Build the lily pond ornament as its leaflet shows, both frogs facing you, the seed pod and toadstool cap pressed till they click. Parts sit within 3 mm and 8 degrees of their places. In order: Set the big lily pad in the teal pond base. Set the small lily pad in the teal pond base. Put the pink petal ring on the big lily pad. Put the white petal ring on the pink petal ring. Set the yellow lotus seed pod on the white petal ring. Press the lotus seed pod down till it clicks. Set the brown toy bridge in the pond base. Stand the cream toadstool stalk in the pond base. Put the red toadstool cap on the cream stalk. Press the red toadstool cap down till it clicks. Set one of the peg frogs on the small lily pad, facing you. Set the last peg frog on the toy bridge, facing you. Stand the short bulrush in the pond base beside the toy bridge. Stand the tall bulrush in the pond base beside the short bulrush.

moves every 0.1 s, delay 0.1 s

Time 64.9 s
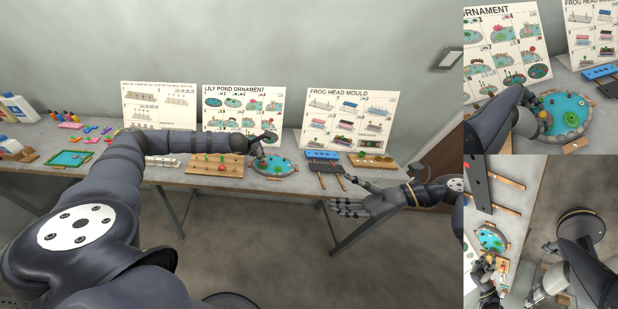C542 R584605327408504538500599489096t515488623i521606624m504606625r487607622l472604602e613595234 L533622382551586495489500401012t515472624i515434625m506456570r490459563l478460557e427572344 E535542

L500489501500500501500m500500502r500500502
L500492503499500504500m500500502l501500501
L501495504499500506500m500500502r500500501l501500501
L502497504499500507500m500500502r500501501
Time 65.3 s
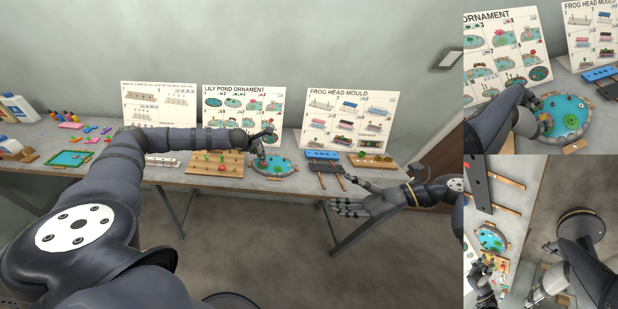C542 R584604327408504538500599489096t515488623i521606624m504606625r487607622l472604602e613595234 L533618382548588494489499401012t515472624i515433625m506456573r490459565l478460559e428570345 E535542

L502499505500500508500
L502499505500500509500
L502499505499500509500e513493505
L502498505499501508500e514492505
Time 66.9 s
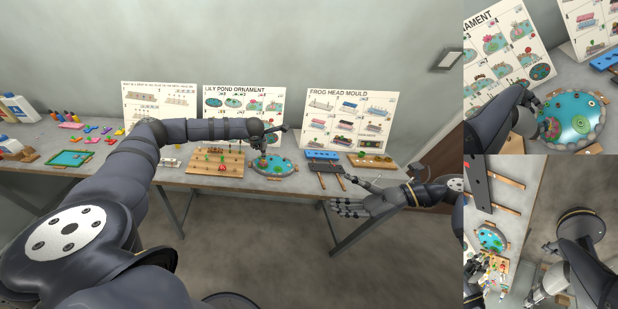C541 R584604328408504538500599489096t515488623i521606624m504606625r487607622l472604602e613595235 L534619388524597493489495401012t515472624i515434625m506457574r490460566l479460559e440566349 E535542

L500500500
L500494500t499502501
L500491500
L500493500t499500500
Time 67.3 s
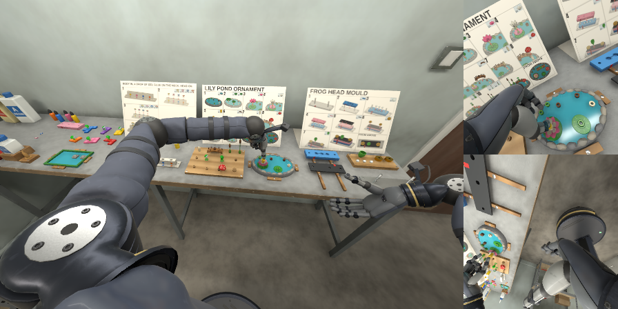C542 R584604327408504538500599489096t515488623i521606624m504606625r487607622l472604602e613595234 L533617387523597492489495401014t515474625i515434625m506457574r490460566l479460559e440565348 E535542

L500497499t500499499
hold
hold
hold
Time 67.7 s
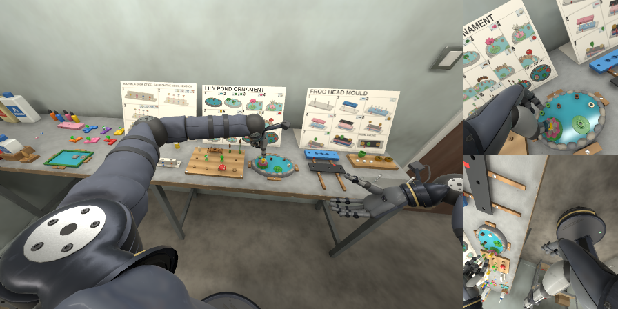C542 R584604327408504538500599489096t515488623i521606624m504606625r487607622l472604602e613595234 L534616387523597493489495401013t515473624i515434625m506457574r490460566l479460559e440565349 E535542

hold
L491493499500500499500t500505500i500495500
L480487499500500498500
L466487501500500497500
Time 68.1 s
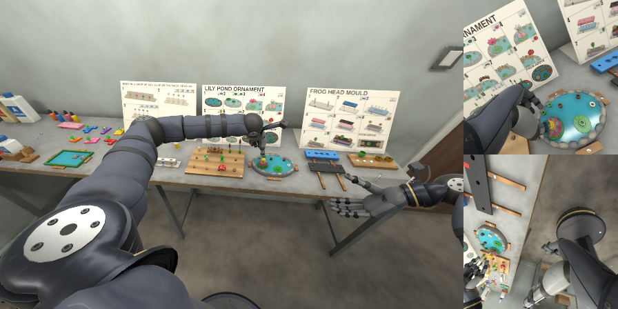C542 R584604327408504538500599489096t515488623i521606624m504606625r487607622l472604602e613595234 L529614387525597493489495401018t515476624i515430625m506456574r490460566l479460559e435564348 E535542

L454492504501500496500e455493486
L448496508501500495500e450491481
L448498511500500495500
L449500514500500495500
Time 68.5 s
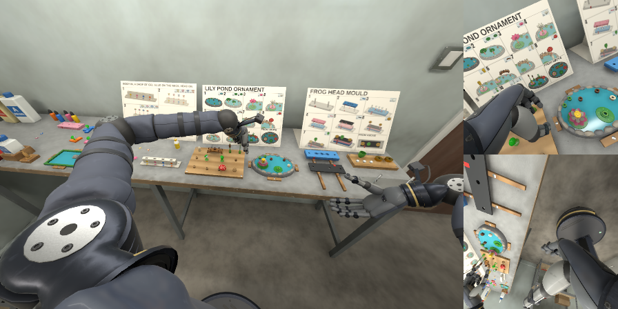C542 R584604327408504538500599489096t515488623i521606624m504606625r487607622l472604602e613595234 L509611390531595494489497401020t515478624i515429625m506456574r490460566l479460559e415561340 E535542

L450501517501500495500
L450503521501500495500
L452505523501500495500
L457509524501500495500
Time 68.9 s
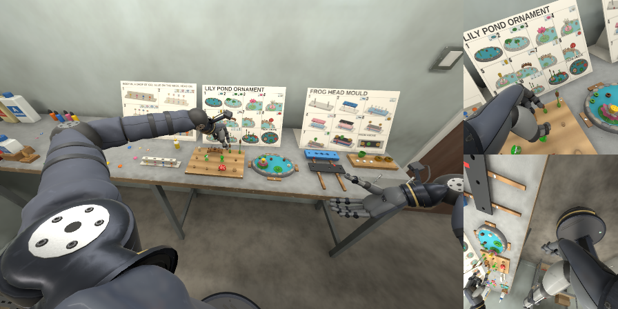C542 R584604327408504538500599489096t515488623i521606624m504606625r487607622l472604602e613595234 L488612398538592495489499401020t515478624i515429625m506456574r490460566l479460559e401559330 E535542

L463514523500499496500
L475517517500499497500
L487517509
L495514504
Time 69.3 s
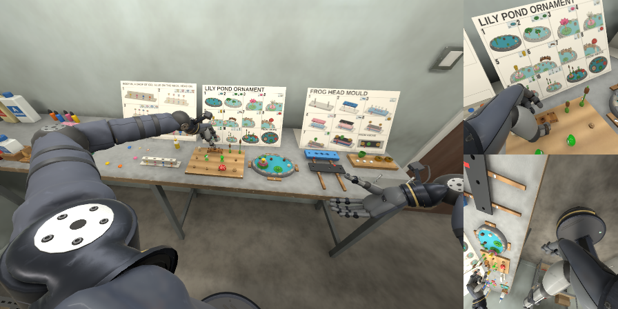C542 R584604327408504538500599489096t515488623i521606624m504606625r487607622l472604602e613595234 L477619405542590496489500401020t515478624i515429625m506456574r490460566l479460559e398559327 E535542

L499510501
hold
L500502499
hold
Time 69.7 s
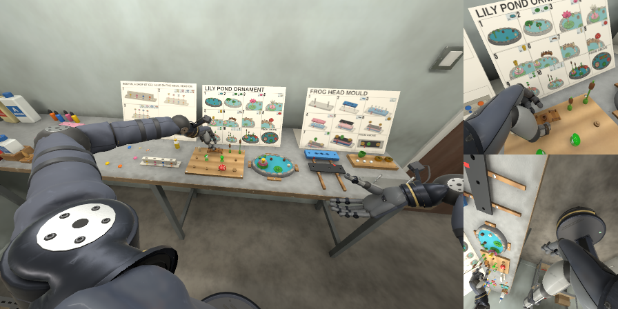C542 R584604327408504538500599489096t515488623i521606624m504606625r487607622l472604602e613595234 L476622406542591496490500401020t515478624i515429625m506456574r490460566l479460559e398560327 E535542

L500500500
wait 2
L500506500
L500513500
L500516500
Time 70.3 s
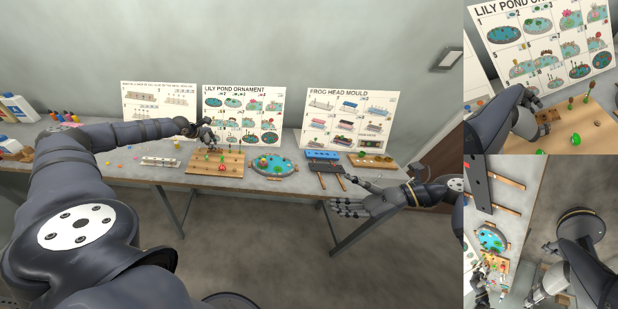C542 R584604327408504538500599489096t515488623i521606624m504606625r487607622l472604602e613595234 L476624406542591496490500401020t515478624i515429625m506456574r490460566l479460559e399561328 E535542

L500513500
L500508500
hold
hold
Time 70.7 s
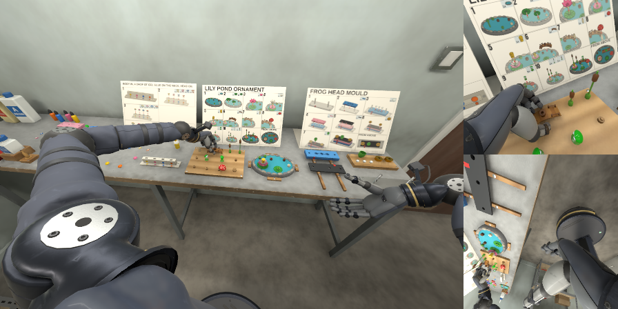C542 R584604327408504538500599489096t515488623i521606624m504606625r487607622l472604602e613595234 L476628406542591496490500401020t515478624i515429625m506456574r490460566l479460559e399562328 E535542

hold
Lt500496500i500505500
hold
Lt500496500i500505500
Lt500497500i500506500
Lt500497500
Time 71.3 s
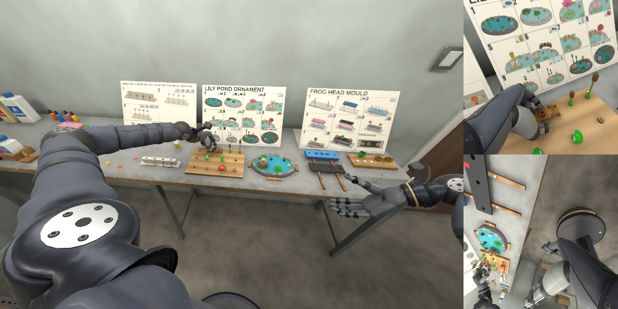C542 R584604327408504538500599489096t515488623i521606624m504606625r487607622l472604602e613595234 L476628406542591496490500401013t515474624i515434626m506456574r490460566l479460559e399562328 E535542

Lt500497501i500506500
Lt500501500i500503499
Lt500496499i501507498m500500499r500500499
Lt501491497i502510496m500500497r500500497l500500498
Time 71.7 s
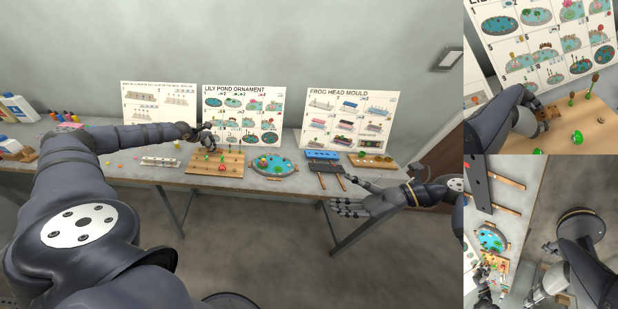C542 R584604327408504538500599489096t515488623i521606624m504606625r487607622l472604602e613595234 L476628406542591496490500401012t515473625i515437626m506456574r490460566l479460559e399562328 E535542

Lt501488497i502511497
L500496499m500500497r500500497l501500497
L501490499m500500497r500500497
L503481497m500500497l501499498
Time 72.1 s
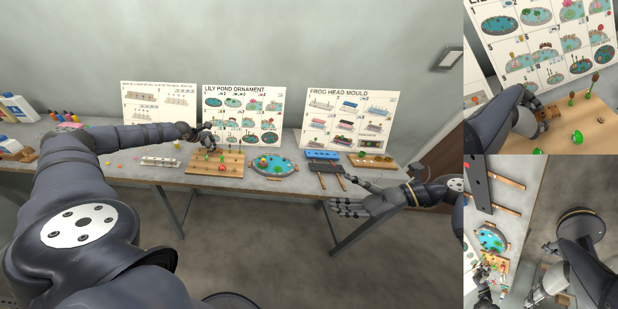C542 R584604327408504538500599489096t515488623i521606624m504606625r487607622l472604602e613595234 L476627406542591496490500401010t515472624i516437626m506456571r490460562l479460556e399561328 E535542

L507473493m500500497r500500497l500500498
L516470486
L528473478m500500497r500499497l500500498
L538480474e507496508
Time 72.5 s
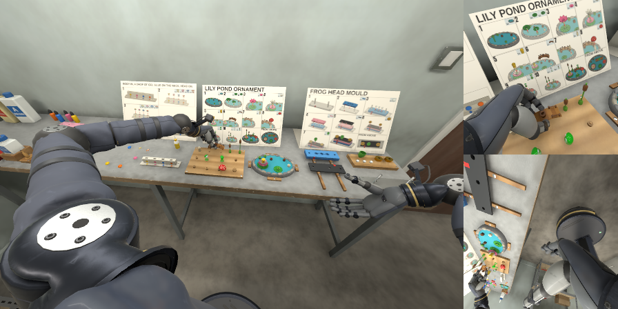C542 R584604327408504538500599489096t515488623i521606624m504606625r487607622l472604602e613595234 L481616402542591496490500401010t515472624i516438626m507456567r490460559l479460554e398559327 E535542

L544486475m500500497r500499498l500499498e515501513
L547490478e520504517
L548495480m500499498r500499499
L549496483500501500500
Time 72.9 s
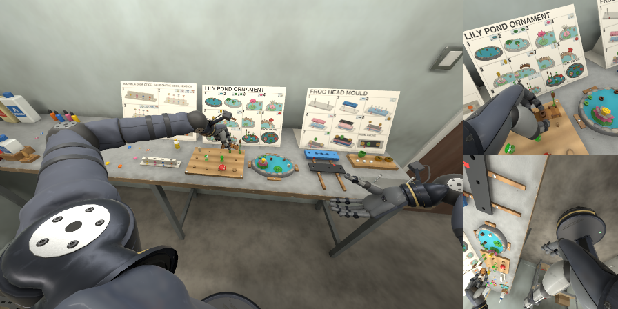C542 R584604327408504538500599489096t515488623i521606624m504606625r487607622l472604602e613595234 L500610391542591496490500401010t515472624i516438626m507456564r490459557l478459552e406560334 E535542

L550498486m500499499r499499499l500499499
L552499490
L552501494
L552503498r500498499e546507518
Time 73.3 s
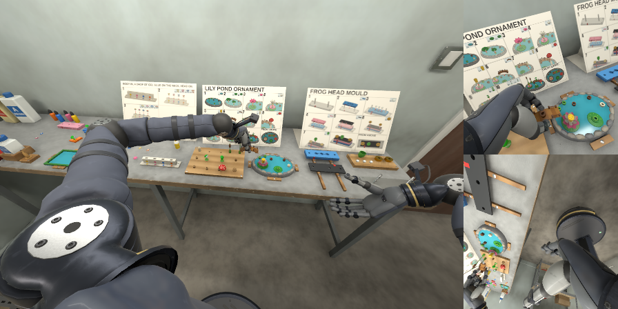C542 R584604327408504538500599489096t515488623i521606624m504606625r487607622l472604602e613595234 L522610386542591496489500401011t515472624i516438626m507455563r490458556l478458551e423565344 E535542

L552505502e550503516
L549507505e549505512
L544511508
L533515509
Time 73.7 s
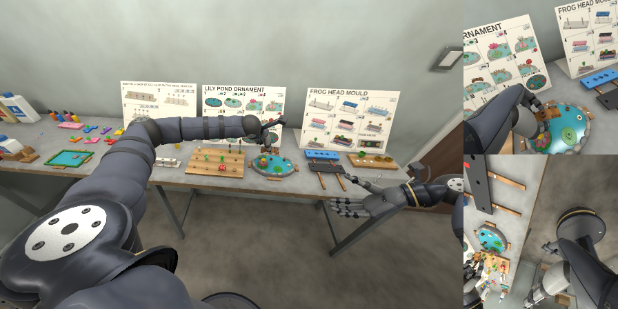C542 R584604327408504538500599489096t515488623i521606624m504606625r487607622l472604602e613595234 L544612387542591495489500401011t515472624i516438626m507455563r490457555l478458551e444567349 E535542

L520516508
L509515505
L502512502
L500507500
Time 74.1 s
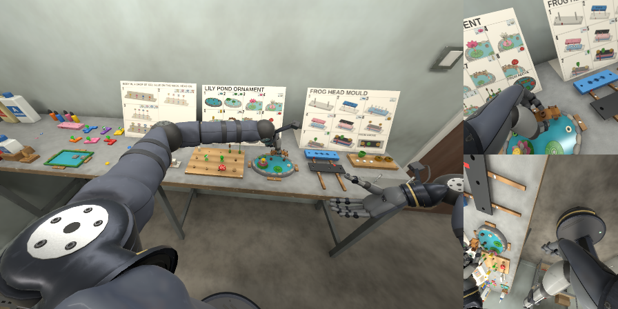C542 R584604327408504538500599489096t515488623i521606624m504606625r487607622l472604602e613595234 L552619390542591495489500401011t515472624i516438626m507455563r490457555l478458551e450571349 E535542

hold
hold
Lt502489497
L499500500
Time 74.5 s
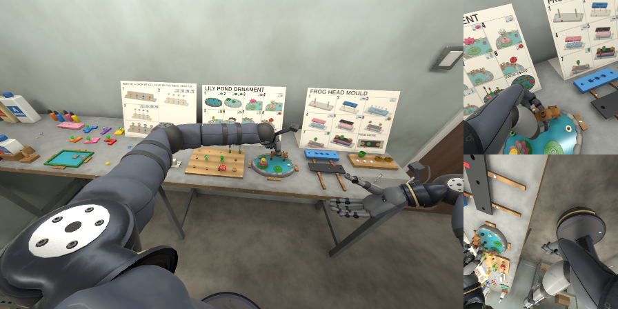C542 R584604327408504538500599489096t515488623i521606624m504606625r487607622l472604602e613595234 L552620390542591496489500401010t515472624i516438626m507455563r490457555l478458551e450571349 E535542

hold
hold
hold
L500501500500499500500
L500501500499499501500
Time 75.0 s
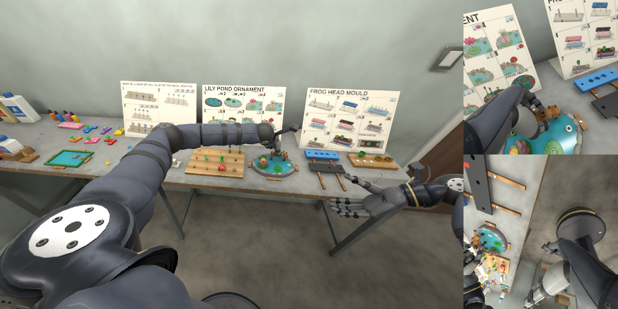C542 R584604327408504538500599489096t515488623i521606624m504606625r487607622l472604602e613595234 L552620390542591496490500401010t516471624i516437626m507455563r490457555l478458551e450571349 E535542

L500501500499499501500
L500501500
L500504500500499500500
L500506500
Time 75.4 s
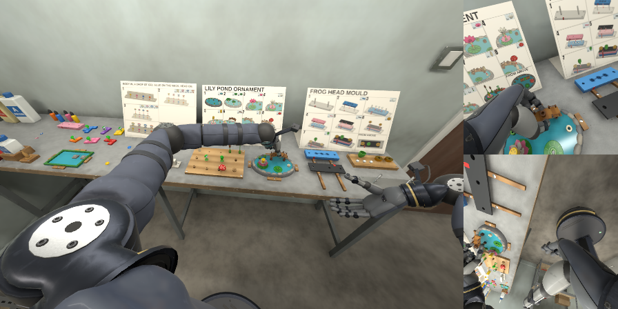C542 R584604327408504538500599489096t515488623i521606624m504606625r487607622l472604602e613595234 L552621390541591496491499400010t516471624i516437626m507455563r490457555l478458551e451571349 E535542

L499507500
L499507500
L500505500
hold
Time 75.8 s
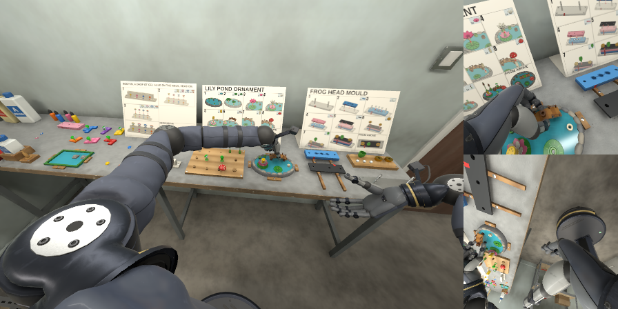C542 R584604327408504538500599489096t515488623i521606624m504606625r487607622l472604602e613595234 L552624391541591496491499400010t516471624i516437626m507455563r490457555l478458551e451573349 E535542

hold
hold
hold
Lt500495499i500506499
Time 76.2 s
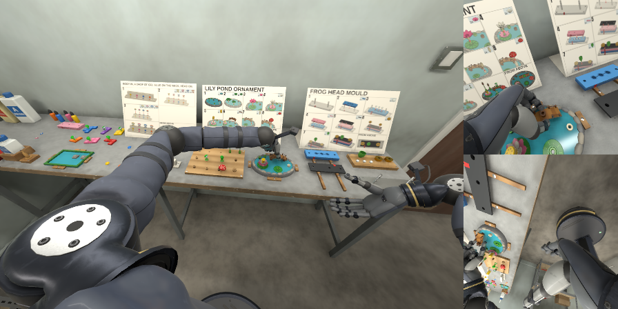C542 R584604327408504538500599489096t515488623i521606624m504606625r487607622l472604602e613595234 L552624391541591496491499400010t516471624i516437626m507455563r490457555l478458551e451573349 E535542

Lt499500500i500501500
Lt500502500i500499500
Lt500503500i500498500
Lt501503500i500496500
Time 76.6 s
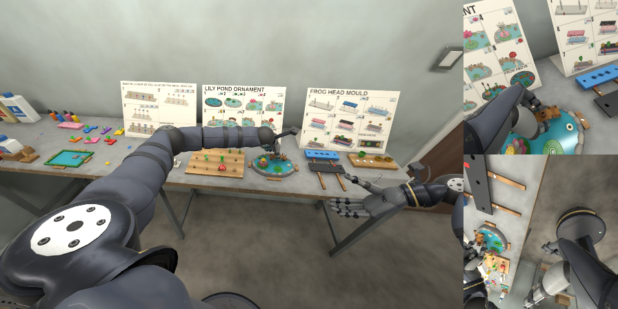C542 R584604327408504538500599489096t515488623i521606624m504606625r487607622l472604602e613595234 L552624391541591496491499400014t515474624i515435626m507455563r490457555l478458551e451573349 E535542

Lt500504500i500494499m500500502r500501502l500501501
Lt500502500m500502506r500504504l501503503
Lm500502507r500501505l500501504
Lm500501507r500501503l501501503
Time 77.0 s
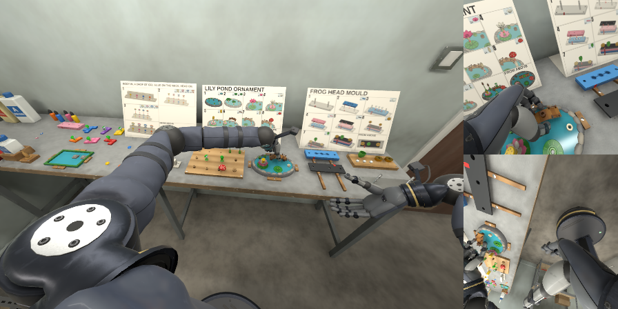C542 R584604327408504538500599489096t515488623i521606624m504606625r487607622l472604602e613595234 L552624391541591496491499400019t515477624i515430625m507457568r490459559l478460554e451573349 E535542

Lm500500505r500499504l500499504
Lr500500504
Lm499500502l500500503
L500497500r500500502
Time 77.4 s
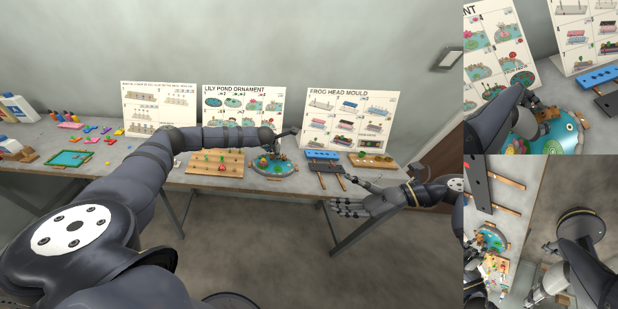C542 R584604327408504538500599489096t515488623i521606624m504606625r487607622l472604602e613595234 L552624390541591496491499400019t515477624i515429625m506457573r490459564l478460558e451573349 E535542

L500491500
L493485498r500501501
L482481494500501501500r500501501l501501501e480487501
L468483492500502501500
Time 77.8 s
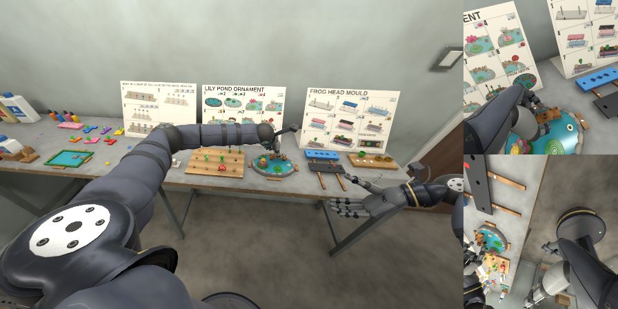C542 R584605327408504538500599489096t515488623i521606624m504606625r487607622l472604602e613595234 L548619389541591496491499400019t515477624i515429625m506457574r490460565l478461559e447570349 E535542

L456488492500504501500r500500501
L449494494500505501500
L448496496500505501500
L448498499500505501500
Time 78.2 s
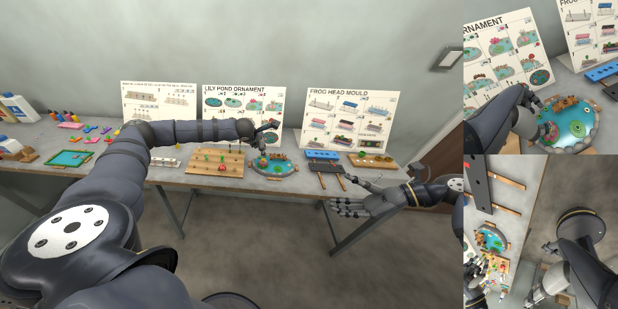C542 R584604327408504538500599489096t515488623i521606624m504606625r487607622l472604602e613595234 L528615387539592494485500401019t515477624i515429625m506457574r490460566l479461560e427566345 E535542

L448498502500504501500
L447499505500504501500
L448500507500505502500
L448500509500505502500
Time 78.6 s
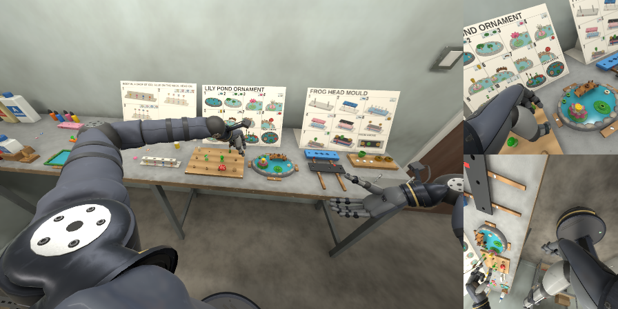C542 R584604327408504538500599489096t515488623i521606624m504606625r487607622l472604602e613595234 L505615388537593492478500402019t515477624i515429625m506457574r490460566l479461560e408562335 E535542

L449500512500505501500
L450500514500505501500
L450501516500504501500
L451502519500504501500
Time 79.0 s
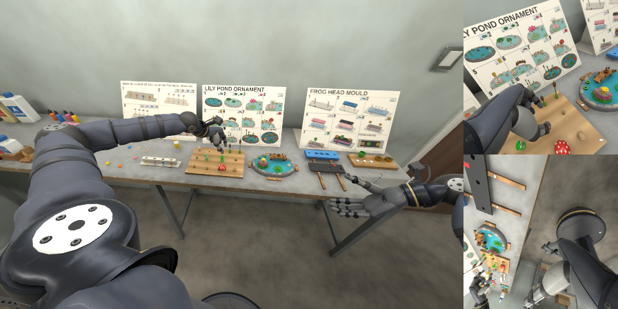C542 R584604327408504538500599489096t515488623i521606624m504606625r487607622l472604602e613595234 L483615394535593490472500404019t515477624i515429625m506457574r490460566l479461560e396558326 E535542

L452503521500505501500
L455504522501505502500
L458505524501504502500
L467507521500503501500
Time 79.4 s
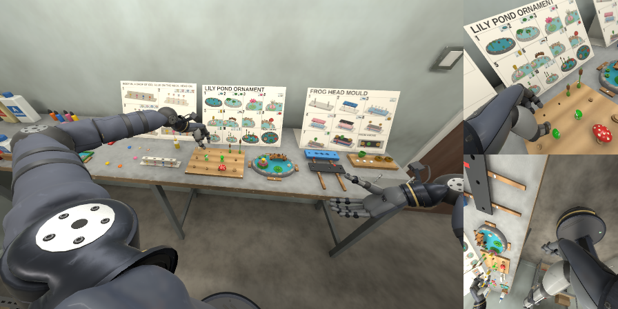C542 R584604327408504538500599489096t515488623i521606624m504606625r487607622l472604602e613595234 L463616403532594488465500406019t515477624i515429625m506457574r490460566l479461560e393557322 E535542

L478510516
R500500500 L488511509
L495510504
L499507501
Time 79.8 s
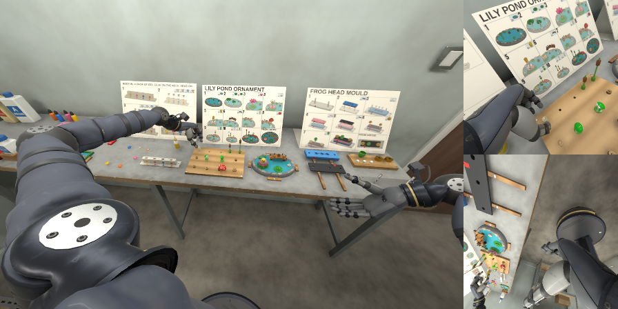C542 R584604327408504538500599489096t515488623i521606624m504606625r487607622l472604602e613595234 L457621408532594487464499407019t515477624i515429625m506457574r490460566l479461560e394558324 E535542

hold
L500500499
hold
hold
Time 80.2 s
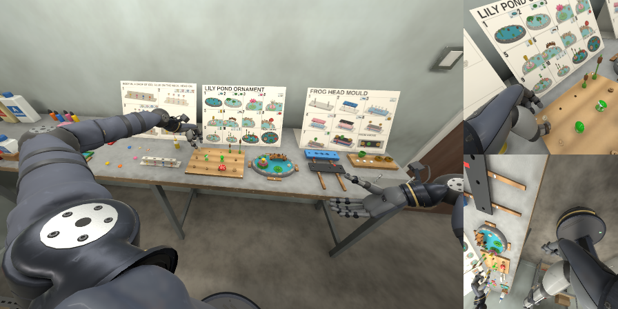C542 R584604327408504538500599489096t515488623i521606624m504606625r487607622l472604602e613595234 L457622408532594487464500407019t515477624i515429625m506457574r490460566l479461560e394558324 E535542

hold
L500507500t500496500i500504500
L500514500
L500516499t499500500i500499500
L499514499t500496499i500504499m500500499r500500499l500500499
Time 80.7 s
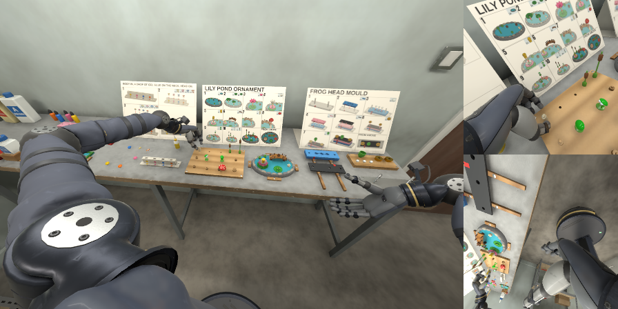C542 R584604327408504538500599489096t515488623i521606624m504606625r487607622l472604602e613595234 L457625408532594487464500407014t516474624i516432625m506457574r490460566l479461560e395559324 E535542

L499508500t499499500i499502500m500500501r500501500l500499500
L500503500t500497500i500503500m501500500r500500499
Lt500494499i500506499m500500498r500500498l500500498
Lt500499500i500501500m500499500r500499500l500501500
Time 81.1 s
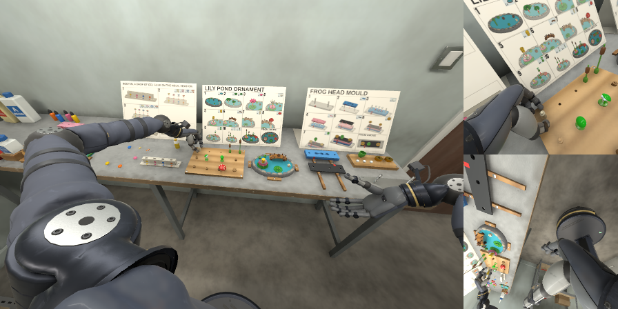C542 R584604327408504538500599489096t515488623i521606624m504606625r487607622l472604602e613595234 L457628408532594487464500407011t515472624i515434625m506457574r490460565l479460559e395560325 E535542

Lt500499501i500501501r500500501
Lt500499501i500502501
Lt500497500i500504500m500500501
Lt500495500i500506500
